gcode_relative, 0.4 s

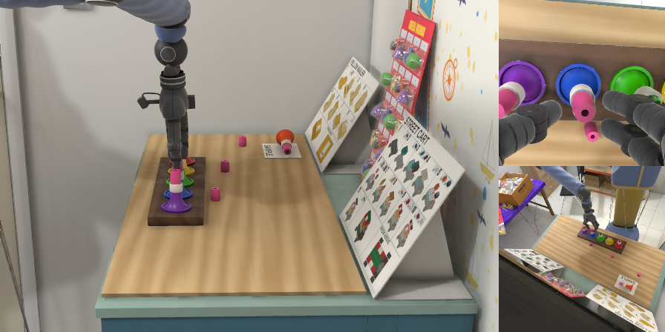R 618 -274 138, 5 8 -100, 22 97 8, 39, tips 0 -31 176, 15 30 177, -15 30 177. Base. Camera 316 -2031 695, 25 92 -31, 96 -26 1

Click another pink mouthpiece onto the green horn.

G91 G1 X57.4 Y4.8 Z15.0 A-0.6 B1.3 C-5.3 S41.3
M100 (middle) 0.0 -1.8 1.1
